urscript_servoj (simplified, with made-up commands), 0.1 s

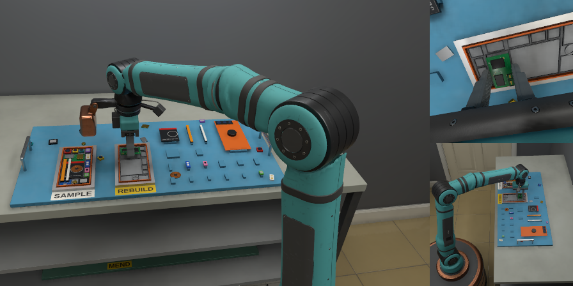R joints -36 6 101 0 74 -57, 581 384 41, 0 0 -100, -100 -7 0, 32. Camera -384 334 710, 82 -17 -55, -15 -99 8
servoj([-0.6361, 0.0988, 1.7543, -0.0011, 1.2846, -1.0032])
rq_move(180)

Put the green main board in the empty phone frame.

servoj([-0.6369, 0.1010, 1.7601, -0.0004, 1.2766, -1.0027])
rq_move(184)
